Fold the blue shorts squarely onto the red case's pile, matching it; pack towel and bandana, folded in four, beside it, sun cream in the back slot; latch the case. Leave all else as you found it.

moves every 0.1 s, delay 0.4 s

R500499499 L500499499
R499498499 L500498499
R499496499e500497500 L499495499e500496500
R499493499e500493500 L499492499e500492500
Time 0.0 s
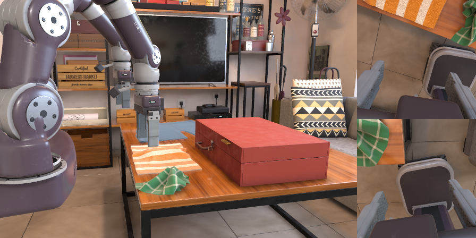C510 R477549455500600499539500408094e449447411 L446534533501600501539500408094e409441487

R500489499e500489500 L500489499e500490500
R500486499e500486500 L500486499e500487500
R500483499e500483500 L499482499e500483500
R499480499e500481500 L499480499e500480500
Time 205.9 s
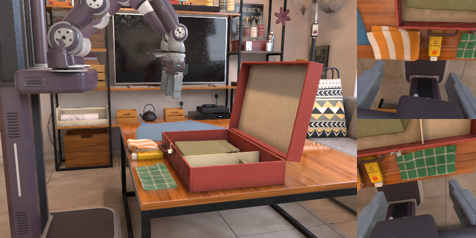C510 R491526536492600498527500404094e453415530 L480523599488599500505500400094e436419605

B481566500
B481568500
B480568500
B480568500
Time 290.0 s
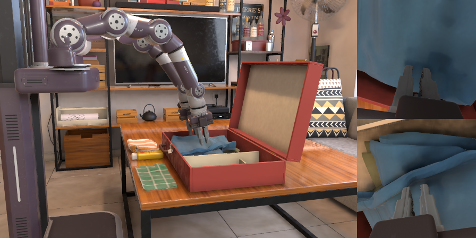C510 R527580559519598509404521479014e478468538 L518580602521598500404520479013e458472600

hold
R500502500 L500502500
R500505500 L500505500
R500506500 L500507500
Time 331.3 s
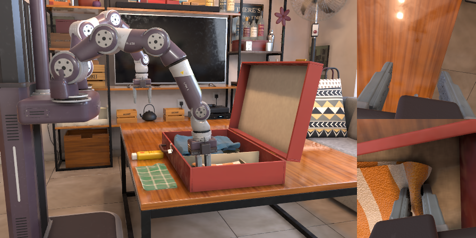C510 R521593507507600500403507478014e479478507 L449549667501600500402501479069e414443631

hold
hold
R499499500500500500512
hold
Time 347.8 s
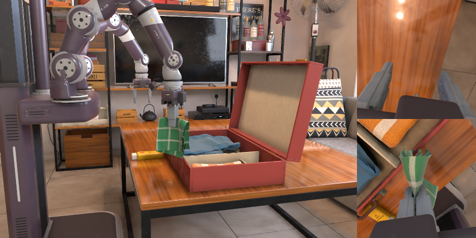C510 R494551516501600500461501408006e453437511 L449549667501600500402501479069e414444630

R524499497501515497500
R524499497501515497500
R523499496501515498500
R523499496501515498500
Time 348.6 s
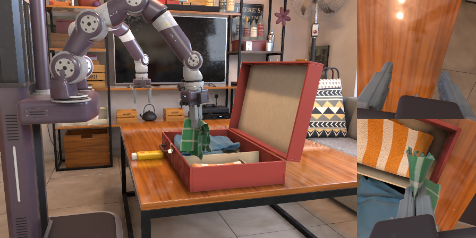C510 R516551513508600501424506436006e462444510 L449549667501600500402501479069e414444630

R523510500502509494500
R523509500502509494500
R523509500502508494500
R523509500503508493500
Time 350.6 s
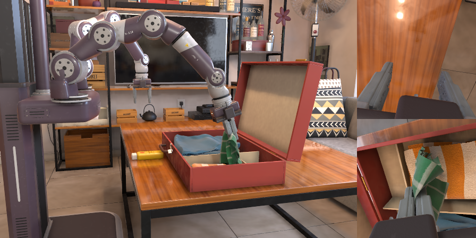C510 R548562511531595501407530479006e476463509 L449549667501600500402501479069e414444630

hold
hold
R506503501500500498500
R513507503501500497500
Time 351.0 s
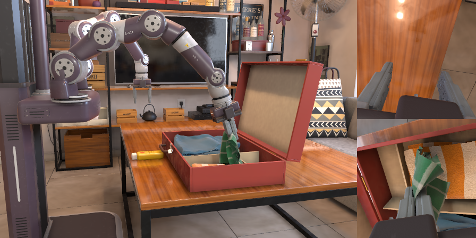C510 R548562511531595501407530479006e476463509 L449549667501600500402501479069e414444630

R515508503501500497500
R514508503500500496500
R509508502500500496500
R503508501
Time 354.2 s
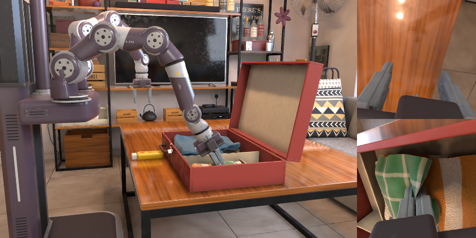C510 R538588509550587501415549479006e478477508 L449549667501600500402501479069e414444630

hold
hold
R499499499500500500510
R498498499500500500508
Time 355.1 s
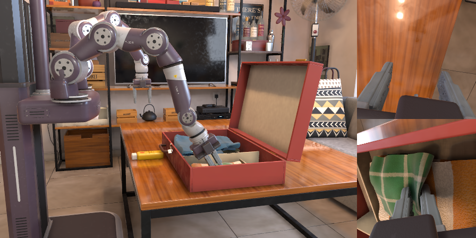C510 R536590509551586501416550479015e478477508 L449549667501600500402501479069e414444630

R494494499
R493492499
R492492498500500500503
R493493498
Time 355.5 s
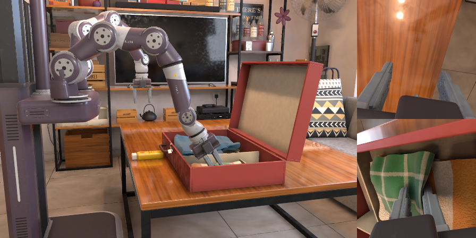C510 R535590509551586501416550479022e478477508 L449549667501600500402501479069e414444630

R493494499
R494493499
R493492499
R492487500500500502500
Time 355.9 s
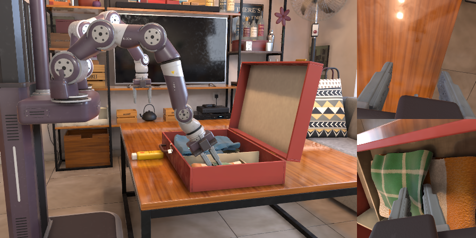C510 R532587508551586501416550479025e476473508 L449549667501600500402501479069e414444630

R491482502500500505500
R491479502500500507500
R491480502500500508500
R491480503500500508500
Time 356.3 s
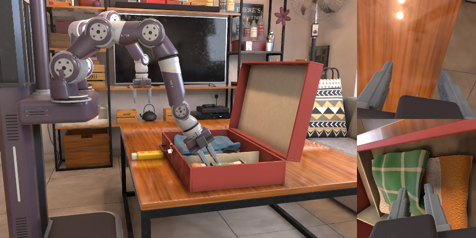C510 R530584508551586501416550479025e475470507 L449549667501600500402501479069e414444630

R491479504500500507507
R492478508500500508500
R493477513500500509506
R493477516500500510500
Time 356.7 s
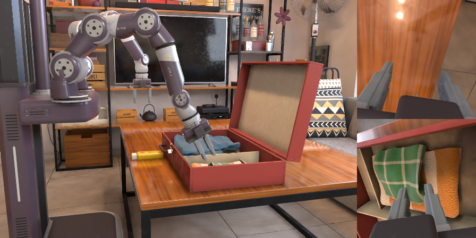C510 R526576509543590501412543479025e471461508 L449549667501600500402501479069e414444630

R493477517500500510506
R494476517500500510500
R494476516500500509506
R493477516501500509500
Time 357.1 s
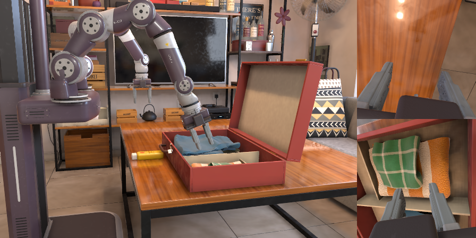C510 R522567512533594501408532479038e467453510 L449549667501600500402501479069e414444630

R493478515501500509500
R495486509500500506500
R498495503
hold
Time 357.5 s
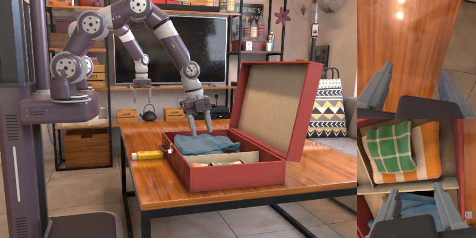C510 R519557519519598501404519479050e464448514 L449549667501600500402501479069e414444630

R500499500
R498499501500498501503
R489500508500492501500
R481501516499487501505
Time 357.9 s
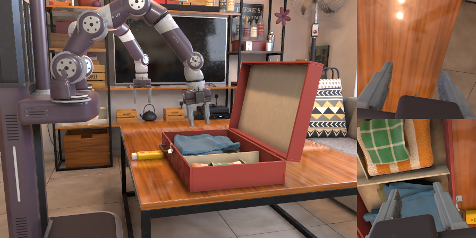C510 R518551524511599501403511479050e462446515 L449549667501600500402501479069e414444630

R477501519499484502500
R476501520499483502500
R476501520499483502500
R476501519499483503505
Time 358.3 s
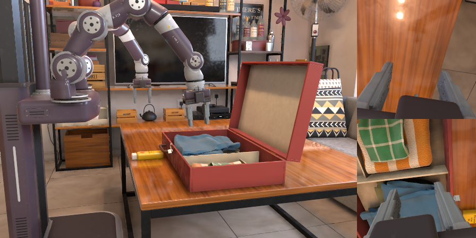C510 R516551525510600502404510474053e462445516 L449549667501600500402501479069e414444630

R477500519499483503500
R476501519499483502500
R476501519499483502500
R476501519499483502505
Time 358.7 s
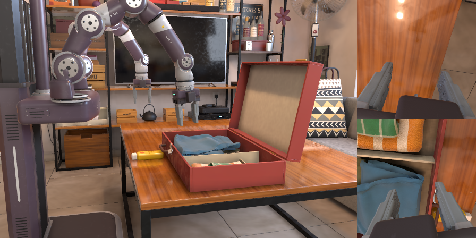C510 R506552534507600502413507450056e458443521 L449549667501600500402501479069e414444630

R476501519499483503500
R476502518500483503500
R479506518500483501500
R480511517500483500500
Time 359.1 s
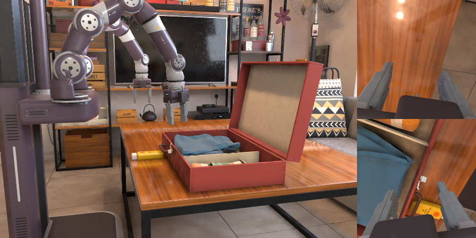C510 R496553543503600501429503429061e453442526 L449549667501600500402501479069e414444630

R480514517500483501500
R480515516501483501503
R481514517501484500500
R480514516501484500504
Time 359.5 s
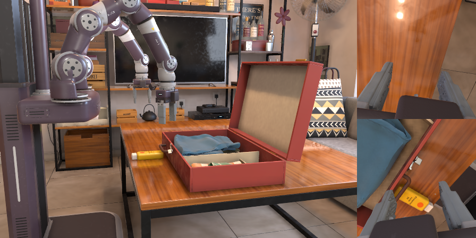C510 R486554552501600500450500413066e450441531 L449549667501600500402501479069e414444630

R480514516501483500500
R480514517500483500500
R480515517500483500500
R481514516501483500500
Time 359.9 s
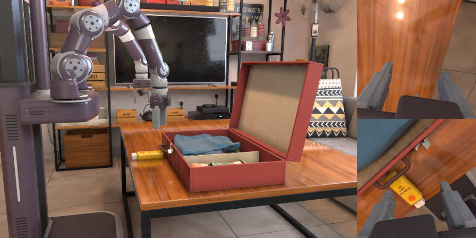C510 R478561560500600500474500403069e449445538 L449549667501600500402501479069e414444630

R481514516501483500500
R481513515501485500503
R488508509501491500500
hold
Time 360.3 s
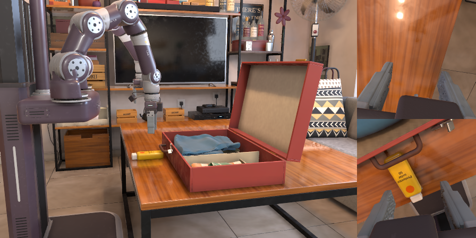C510 R469568567500600499500499400070e446449546 L449549668501600500402501479069e414444630

hold
R500499499500500501500
hold
hold
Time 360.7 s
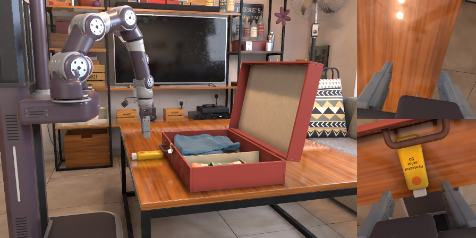C510 R462573574501600500521500402073e444453552 L449549668501600500402501479069e414444630

hold
R500509500500500499497
R501518500
R502522500
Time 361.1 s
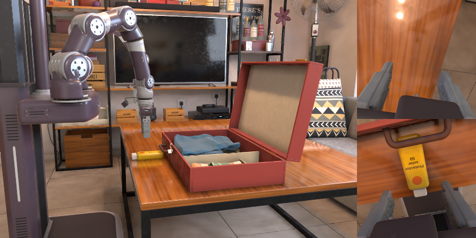C510 R463573574500600500521500402073e444453552 L449549667501600500402501479069e414444630

R502522500
R502522500
R501521500
R501517500501499500497
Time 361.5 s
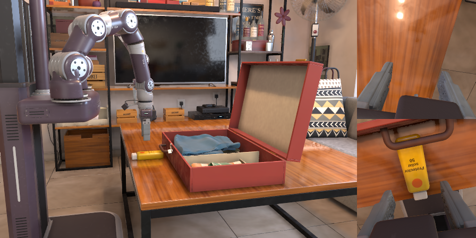C510 R463577574500600499521499402070e445456554 L449549667501600500402501479069e414444630

R501513500
R500511499
R500512499
R501512500
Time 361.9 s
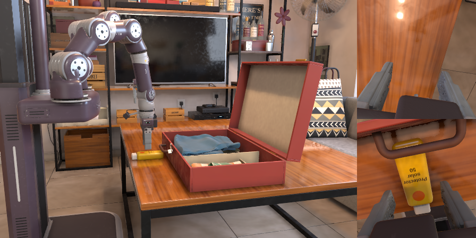C510 R464588574500600499521499402070e448465557 L449549668501600500402501479069e414444630

R500511499
R500506499
hold
hold
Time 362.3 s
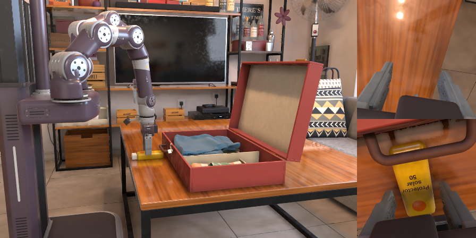C510 R464594575500600500522500403067e450470559 L449549667501600500402501479069e414444630

R499499499500500500491
hold
hold
hold
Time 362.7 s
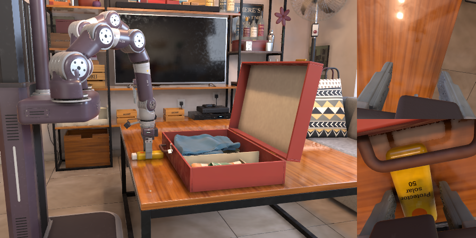C510 R464597575500600500522500403067e451473559 L449549668501600500402501479069e414444630

R500499500500500500491
hold
hold
R499499499500500500490
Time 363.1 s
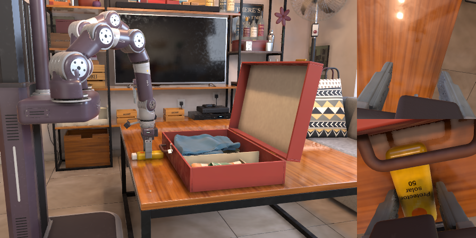C510 R464597575500600500522500403058e451473559 L449549668501600500402501479069e414444630

hold
hold
R500499499
hold
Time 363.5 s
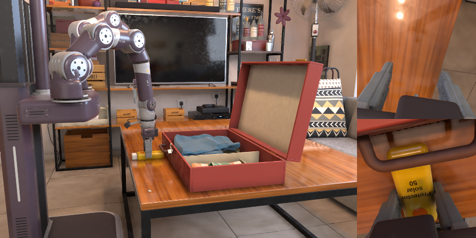C510 R464597575500600500522500403050e451473559 L449549668501600500402501479069e414444630

hold
R497498499
R495497498
R494497498
R494497498
R492496498
R490495497
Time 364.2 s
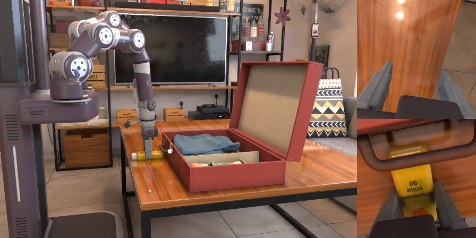C510 R464597574500600500522500403050e451473559 L449549668501600500402501479069e414444630

R490495497
R491495497
R494490497
R497483499
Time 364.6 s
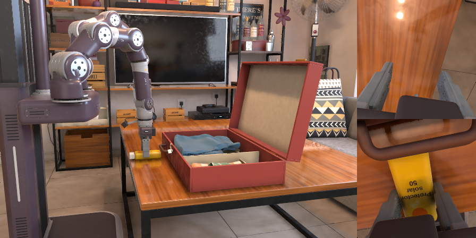C510 R461596574500600500522500403050e449471560 L449549668501600500402501479069e414444630

R498480499
R499480499
R499481498
R500480497500501500500
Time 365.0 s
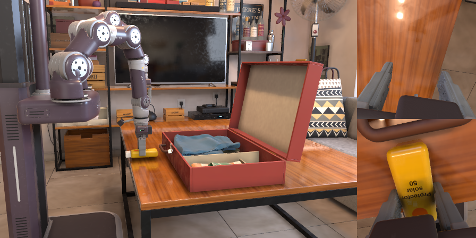C510 R458593573500600500522500403050e447468559 L449549668501600500402501479069e414444630

R504478493500505500500
R507477489500510500500
R508477487500512500500
R508477486500511500500
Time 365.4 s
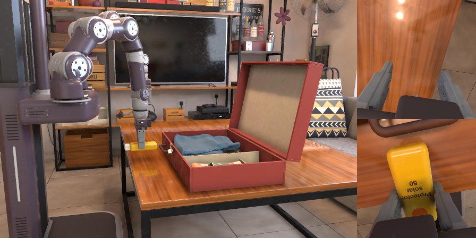C510 R457585573500600500522500403050e445461557 L449549668501600500402501479069e414444630

R509477486500511500500
R509477486499512500500
R509477486499512500500
R508478487500510500500
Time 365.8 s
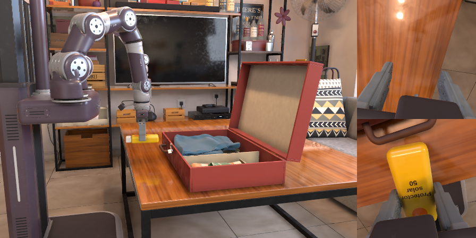C510 R460575569500600500510500400050e444453550 L449549667501600500402501479069e414444630

R504486492500506500500
R501495497
hold
hold
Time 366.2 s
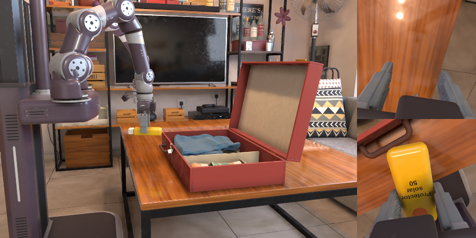C510 R464565563500600500492500400050e443445542 L449549668501600500402501479069e414444630

B501498500
B505492497
B510483493
B513479492
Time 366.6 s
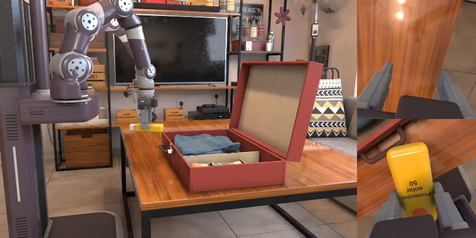C510 R465562561500600500487500401050e442442540 L449549668501600500402501479069e414444630

B510484494
hold
hold
hold
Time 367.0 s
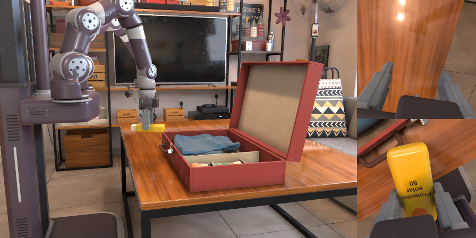C510 R468562557500600500486500401050e445442536 L453549664501600500402501479069e418444627

hold
hold
hold
hold
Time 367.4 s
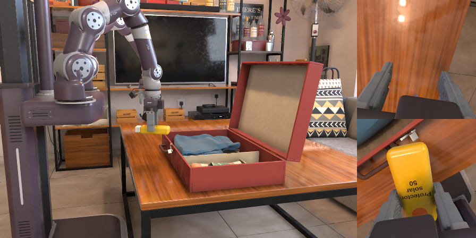C510 R471562553500600500485500401050e448442532 L458549659501600500402501481069e422444623

hold
R513496493501506499500
R528493487501513498500
R533492484501515498500
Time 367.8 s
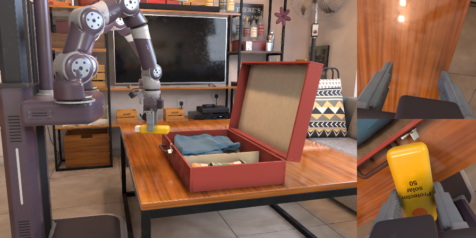C510 R472562553500600500485500401050e448442532 L458549660501600500402501481069e422444623

R533492485501515498500
R532492485501515498500
R532492485501515497500
R532492484502515497500
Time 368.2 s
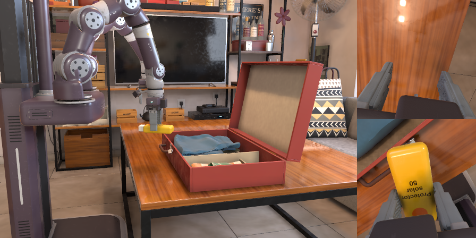C510 R477561550501600501476501403050e451442530 L458549660501600500402501481069e422444623

R533492484502514497500
R533493485501515497500
R533492485501515498500
R533492485501515498500
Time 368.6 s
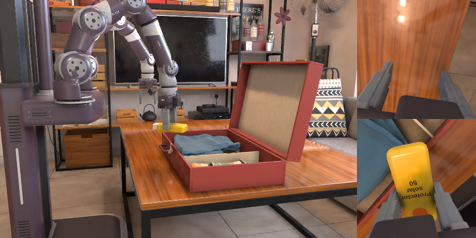C510 R491558544504600502454504411050e456442524 L458549660501600500402501481069e422444623

R532493485501514497500
R531495487502512496500
R529497489502511496500
R529498490503510495500
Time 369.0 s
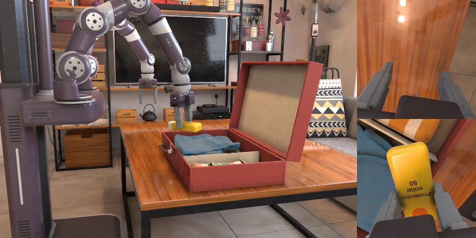C510 R506555537507600504436507424050e461444519 L458549660501600500402501481069e422444623

R529499490503509495500
R529499490503509495500
R529499490503509495500
R529498490502509495500
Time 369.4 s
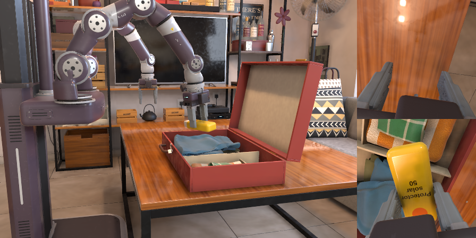C510 R521553531513599504422513439050e467447515 L458549660501600500402501481069e422444623

R529498489502510496500
R529499490503510496500
R529499490503509495500
R529498490503509495500
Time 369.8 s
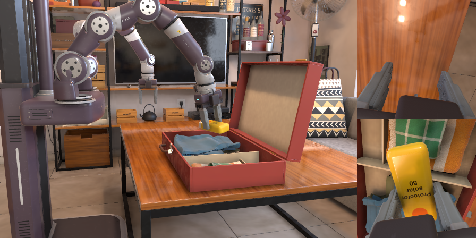C510 R532553527519598507416520449050e471451512 L458549660501600500402501481069e422444623

R528498490503509495500
R526500493502507495500
R522502497502504496500
R521503499502503496500
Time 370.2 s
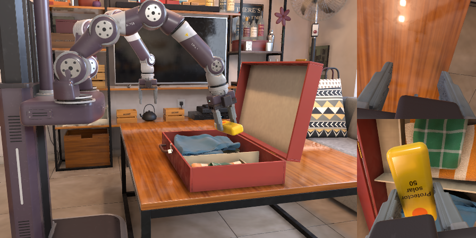C510 R545553522525596507411526463050e476456510 L458549660501600500402501481069e422444623

R521503499502503496500
R520503498502502496500
R520502498502502496500
R520502499502503496500
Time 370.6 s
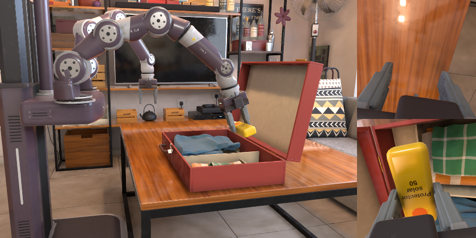C510 R557554519531595507409532473050e481462508 L458549660501600500402501481069e422444623

R519502499501503496500
R512501499
hold
hold
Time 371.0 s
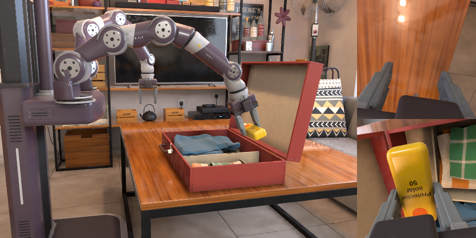C510 R566556518536593508410537478050e485469507 L458549660501600500402501481069e422444623

hold
hold
R499499500
hold
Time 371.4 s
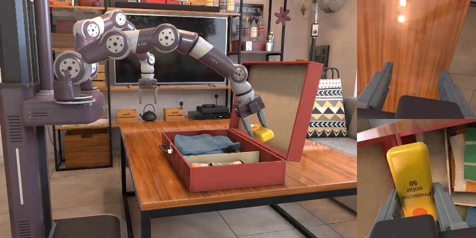C510 R572557518540591508411540481050e487474507 L458549660501600500402501481069e422444623

R499499501
hold
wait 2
R498501499 L499501499
R499507499e500509499 L499508499e501509500
